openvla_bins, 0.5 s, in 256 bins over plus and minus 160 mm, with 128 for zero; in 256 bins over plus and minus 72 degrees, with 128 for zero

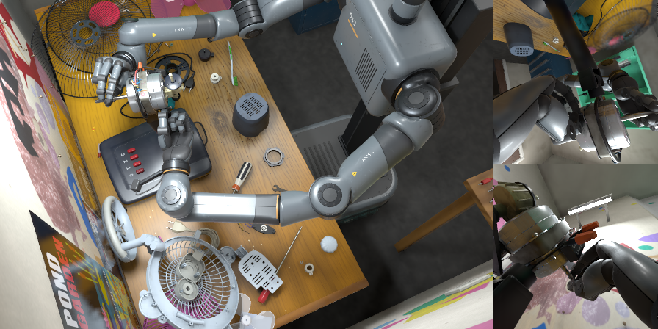R -317 -152 1116, -16 90 -41, 1 -42 -91, 1, tips 17 36 123, 24 53 124, 6 53 124, -14 43 56. L -191 -134 1140, -21 -94 -26, -25 31 -92, 0, tips 17 -39 107, 24 -50 109, 6 -44 66, -13 -42 58. Base. Camera 1384, 4 -38 -93

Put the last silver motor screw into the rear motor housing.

128 128 128 128 128 128 1 128 128 128 128 128 128 128 128 128 128 128 128 127 128 127 128 128 128 0 128 128 128 128 128 128 128 128 128 128 128 128 128 128 128
